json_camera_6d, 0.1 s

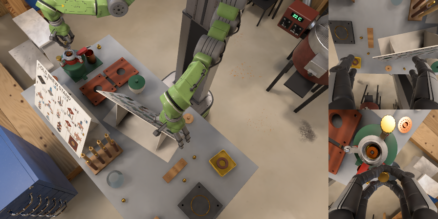R -524 -357 1270, -3 43 90, -98 -17 5, 0, tips 19 -2 145, 18 6 147, -18 5 145, -18 -4 145. L 27 81 930, -2 43 90, -70 -65 29, 126, tips 18 74 147, 18 -74 147, -18 -74 147, -18 74 147. Base. Camera 1188, 3 -43 -90
{"right": {"position": [-0.524, -0.357, 1.270], "rotation": [-0.171, 0.889, -0.424, -0.985, -0.165, 0.049], "gripper": 0.000, "thumb": [0.019, -0.002, 0.145], "index": [0.018, 0.006, 0.147], "middle": [-0.018, 0.005, 0.145], "ring": [-0.018, -0.004, 0.145]}, "left": {"position": [0.027, 0.081, 0.930], "rotation": [-0.715, 0.625, -0.314, -0.699, -0.654, 0.290], "gripper": 0.126, "thumb": [0.018, 0.074, 0.147], "index": [0.018, -0.074, 0.147], "middle": [-0.018, -0.074, 0.147], "ring": [-0.018, 0.074, 0.147]}, "base": [0.000, 0.000, 0.000]}

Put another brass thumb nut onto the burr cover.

{"right": {"position": [-0.523, -0.357, 1.271], "rotation": [0.055, 0.904, -0.424, -0.998, 0.039, -0.047], "gripper": 0.000, "thumb": [0.018, -0.012, 0.146], "index": [0.018, 0.012, 0.146], "middle": [-0.018, 0.013, 0.146], "ring": [-0.018, -0.012, 0.146]}, "left": {"position": [0.027, 0.081, 0.930], "rotation": [-0.715, 0.625, -0.313, -0.699, -0.654, 0.290], "gripper": 0.126, "thumb": [0.018, 0.074, 0.147], "index": [0.018, -0.074, 0.147], "middle": [-0.018, -0.074, 0.147], "ring": [-0.018, 0.074, 0.147]}, "base": [0.000, 0.000, 0.000]}
